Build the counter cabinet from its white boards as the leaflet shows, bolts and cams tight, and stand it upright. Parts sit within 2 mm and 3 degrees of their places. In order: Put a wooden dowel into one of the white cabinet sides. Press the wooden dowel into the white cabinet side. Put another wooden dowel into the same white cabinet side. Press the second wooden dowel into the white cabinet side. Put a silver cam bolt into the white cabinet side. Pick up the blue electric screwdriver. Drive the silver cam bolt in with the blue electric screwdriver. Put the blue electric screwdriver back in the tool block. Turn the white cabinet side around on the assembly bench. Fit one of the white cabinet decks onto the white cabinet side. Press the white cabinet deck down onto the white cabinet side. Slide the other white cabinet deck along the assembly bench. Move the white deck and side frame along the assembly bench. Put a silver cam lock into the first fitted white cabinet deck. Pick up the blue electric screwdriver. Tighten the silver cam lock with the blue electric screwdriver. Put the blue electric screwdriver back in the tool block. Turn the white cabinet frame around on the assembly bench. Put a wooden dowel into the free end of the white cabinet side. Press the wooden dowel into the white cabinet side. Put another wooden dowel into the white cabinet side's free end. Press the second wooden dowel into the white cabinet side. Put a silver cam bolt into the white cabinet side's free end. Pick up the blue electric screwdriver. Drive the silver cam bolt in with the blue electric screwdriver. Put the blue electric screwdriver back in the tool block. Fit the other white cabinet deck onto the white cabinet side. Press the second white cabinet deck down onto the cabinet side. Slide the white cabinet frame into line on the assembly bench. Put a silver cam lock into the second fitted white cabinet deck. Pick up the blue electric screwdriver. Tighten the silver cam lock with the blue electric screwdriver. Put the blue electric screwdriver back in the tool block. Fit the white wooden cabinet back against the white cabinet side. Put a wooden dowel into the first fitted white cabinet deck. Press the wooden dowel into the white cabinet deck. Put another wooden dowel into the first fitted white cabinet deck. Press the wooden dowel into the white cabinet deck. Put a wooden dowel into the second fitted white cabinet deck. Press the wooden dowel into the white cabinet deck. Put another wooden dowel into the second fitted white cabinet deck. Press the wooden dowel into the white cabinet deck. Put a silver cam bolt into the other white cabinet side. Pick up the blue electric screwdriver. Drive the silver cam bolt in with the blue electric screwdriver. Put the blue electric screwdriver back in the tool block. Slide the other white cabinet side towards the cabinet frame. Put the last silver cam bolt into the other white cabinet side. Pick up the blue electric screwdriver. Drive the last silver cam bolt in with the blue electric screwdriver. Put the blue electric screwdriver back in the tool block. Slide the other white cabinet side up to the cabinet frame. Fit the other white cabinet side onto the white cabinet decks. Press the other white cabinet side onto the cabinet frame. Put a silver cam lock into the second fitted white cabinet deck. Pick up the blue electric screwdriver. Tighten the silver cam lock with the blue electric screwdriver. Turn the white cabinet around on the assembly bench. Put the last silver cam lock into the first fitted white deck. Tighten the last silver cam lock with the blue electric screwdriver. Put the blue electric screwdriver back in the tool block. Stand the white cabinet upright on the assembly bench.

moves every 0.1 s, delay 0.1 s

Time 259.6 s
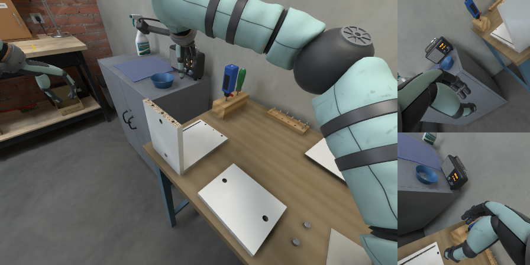C543 R493543377500600507524493597055t513506604i518573605m503573605e552516315 L404562358500600500442500418018t513476605i520445605m506445605e390541271 E486532

R498472489499474498500t500510500i500494500m500497500
R497473486499471498500t500502500m500497500
R496475485499471498500t500504500i500495500
R496478484498471497500i500497500m500495500
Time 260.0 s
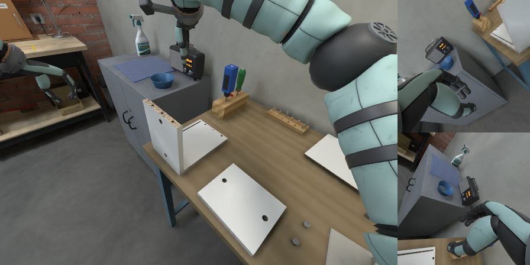C543 R491531372501600506483495598044t513512604i518567605m503569605e558514314 L404562358500600500442500418018t513476605i520445605m506445605e390541271 E486532

R495481482498471497500t500507499i500495499m500498499
R495484482499471498500t500501500i500499500m500498500
R495486482499470498500t500506500i500496500m500497500
R495488481498470498500t500497500i500501500m500499500
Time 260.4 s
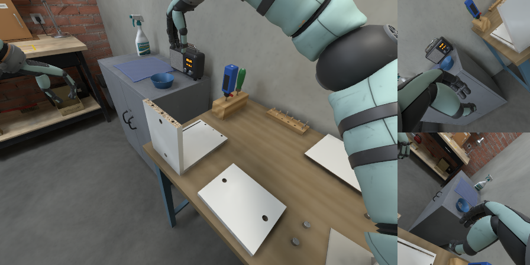C543 R488525364503600505442498581037t513515604i518565605m503566605e560515315 L404562358500600500442500418018t513476605i520445605m506445605e390541271 E486532

R495490481498471497500i500501500
R494493481498471497500
R494496481499471498500
R494499481499471498500
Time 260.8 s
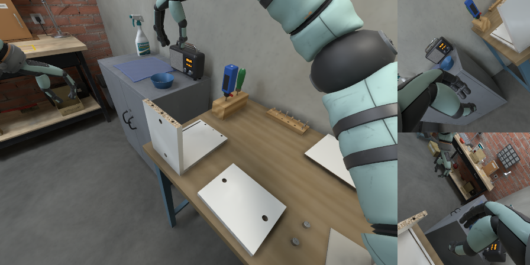C543 R485522356505600505412502548040t513513604i518565605m503565605e558517315 L404562358500600500442500418018t513476605i520445605m506445605e390541271 E486532

R495501481498471497500
R494504481498471497500
R494507481499471497500
R495512482499471498500
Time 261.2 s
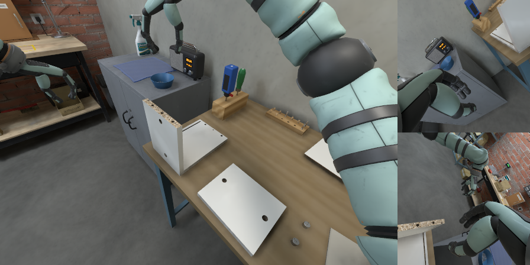C543 R482524348507600506400507505040t513513604i518565605m503565605e554520316 L404562358500600500442500418018t513476605i520445605m506445605e390541271 E486532

R495516482498471498500
R495521483498471497500
R496526484498471497500
R497534485498471497500
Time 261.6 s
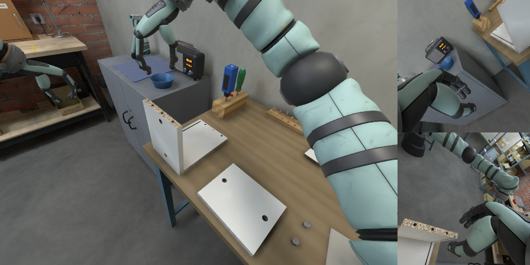C543 R480534341508599507408510462040t513513604i518565605m503565605e549526318 L404562358500600500442500418018t513476605i520445605m506445605e390541271 E486532

R497541487499473497500
R498540491499479498500
R500532495499485499500
R501518498
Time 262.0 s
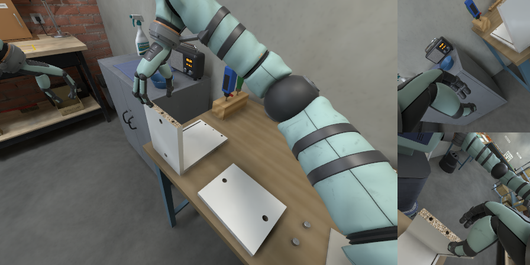C543 R478551338509599508426512433040t513513604i518565605m503565605e546537320 L404562358500600500442500418018t513476605i520445605m506445605e390541271 E486532

R502505499500498500500
hold
hold
R501498499
hold
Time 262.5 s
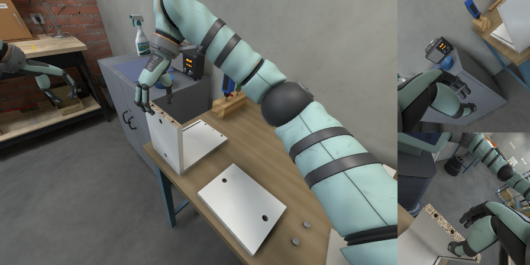C543 R478552338509599508428512432040t513513604i518565605m503565605e546538320 L404562358500600500442500418018t513476605i520445605m506445605e390541271 E486532

R501501499
R502505498
R502511498
R501516499
R501519499
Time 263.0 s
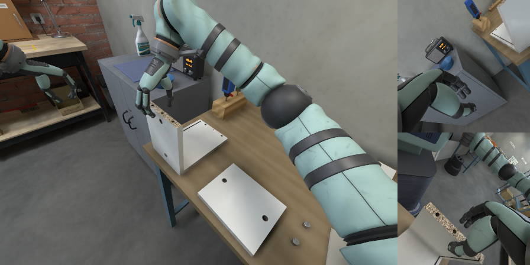C543 R479556338509599508428512432040t513513604i518565605m503565605e547542321 L404562358500600500442500418018t513476605i520445605m506445605e390541271 E486532

R501521498
R502522499
R502521499
R501518499
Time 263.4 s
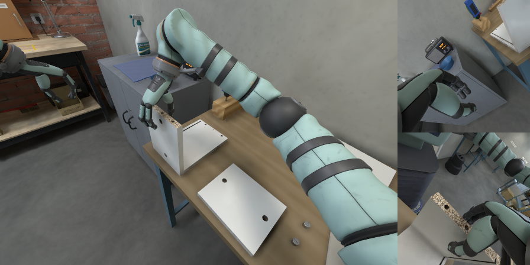C543 R479566338509599508428512432040t513513604i518565605m503565605e549550321 L404562358500600500442500418018t513476605i520445605m506445605e390541271 E486532

R501514498
R501509498
R501503499
hold
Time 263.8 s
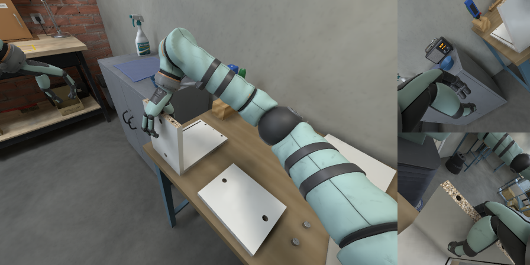C543 R478572338509599508428512432040t513513604i518565605m503565605e549553321 L404562358500600500442500418018t513476605i520445605m506445605e390541271 E486532

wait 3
R502499499
R502499500
hold
hold
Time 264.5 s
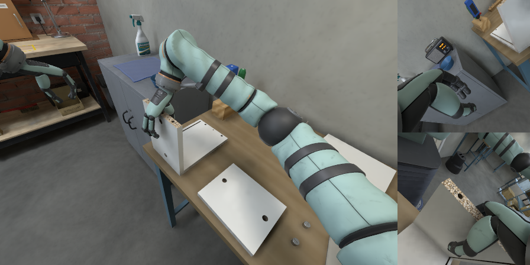C543 R479572338509599508428512432040t513513604i518565605m503565605e549553321 L404562358500600500442500418018t513476605i520445605m506445605e390541271 E486532

Rt500503500i500497500m500498500
Rt500505500i500495500m500495500
hold
Rt500504500i500495500m500495500
Rt500504500i500495500m500495500
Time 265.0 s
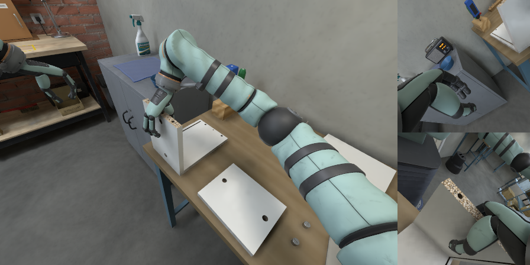C543 R479572338509599508428512432031t513517604i518560605m503560605e549553321 L404562358500600500442500418018t513476605i520445605m506445605e390541271 E486532

hold
Rt500503500i500496500m500496500
Rt500503500i500495500m500495500
Rt500503500
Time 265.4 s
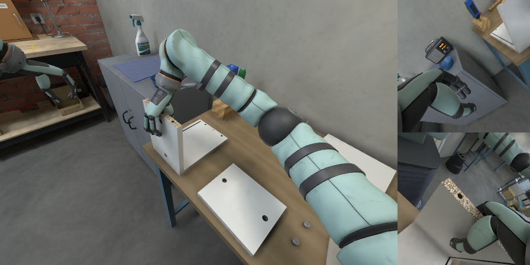C543 R479572338509599508428512432023t513520604i518555605m503555605e549553321 L404562358500600500442500418018t513476605i520445605m506445605e390541271 E486532

Rt500504500i500495500m500495500
Rt500504500i500495500m500495500
Rt499500500i500499500m501500500
Rt500509497i499494497m500497498
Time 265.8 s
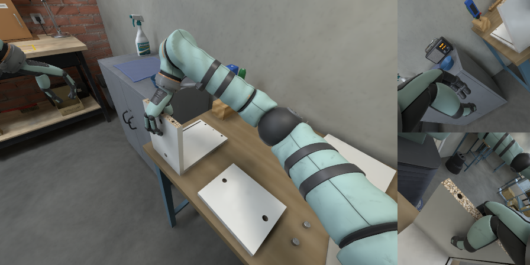C543 R479572338509599508428512432016t513524604i518552606m503552606e549553321 L404562358500600500442500418018t513476605i520445605m506445605e390541271 E486532

Rt502519494i499487495m500494497
Rt503525490i499483493m500491496
Rt503521491i499483493m501491496
Rt503522491i499482492m501489496
hold
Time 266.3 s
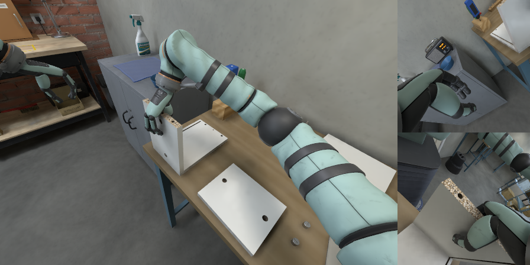C543 R479572338508599508428512432011t513528603i516551605m504552605e549553321 L404562358500600500442500418018t513476605i520445605m506445605e390541271 E486532

hold
Ri503482493
R501497499
R501494499
R502489499
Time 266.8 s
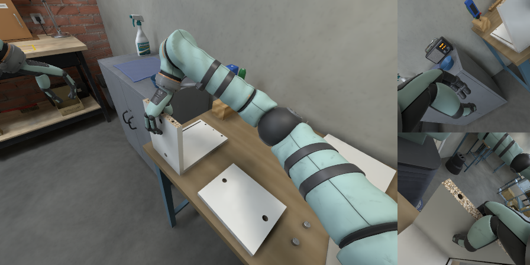C543 R479572338508599508428511432011t513527604i515550605m504551605e549553321 L404562358500600500442500418018t513476605i520445605m506445605e390541271 E486532

R502483498
R501479498
R501478498
R501476497
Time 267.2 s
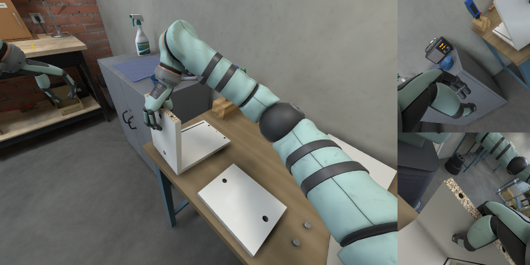C543 R479566338508599507427511432011t515527604i515551605m504550605e549548321 L404562358500600500442500418018t513476605i520445605m506445605e390541271 E486532

R501476498t499523490i501481491m500492495
R501477499501503499500
R503476501501512499500
R506474503501520499500i494485493m500493497
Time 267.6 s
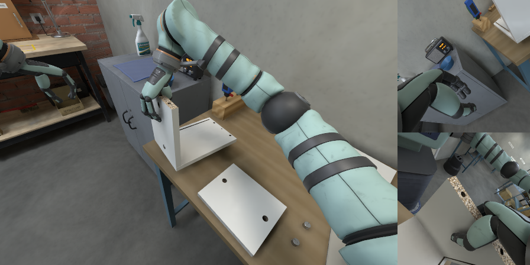C543 R479557338508599507425511435011t516527604i524549605m504550604e549542321 L404562358500600500442500418018t513476605i520445605m506445605e390541271 E486532

R508475505501523499500i492487495m500490496e508489500
R509477506500523499500e509491499
R510480507500523499500t506523491i497486494m501487495e511489499
R510482508501523498500i499483492m501489495e511488498
